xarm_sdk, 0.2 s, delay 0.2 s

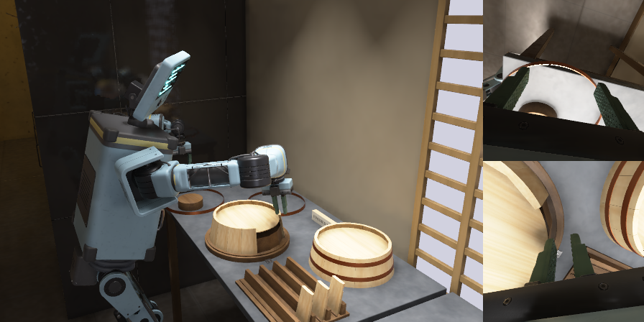R 514 -253 161, 12 -12 -99, 68 -71 17, 21. L 371 500 131, 0 -2 -100, 100 2 0, 88. Base. Camera -301 -1572 884, 42 85 -32, 89 -45 -1
right.set_servo_cartesian([514.0, -252.8, 161.3, 170.2, 0.0, 44.0])
right.set_gripper_position(159)
left.set_servo_cartesian([371.5, 500.2, 130.8, -179.8, 1.0, 91.1])
left.set_gripper_position(681)
base.move(0.0, 0.0, 0.0)

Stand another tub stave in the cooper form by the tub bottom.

right.set_servo_cartesian([471.5, -367.8, 154.7, 170.2, 0.1, 7.0])
right.set_gripper_position(182)
left.set_servo_cartesian([371.5, 500.1, 130.9, -179.8, 1.0, 91.1])
base.move(0.1, 0.0, 0.0)
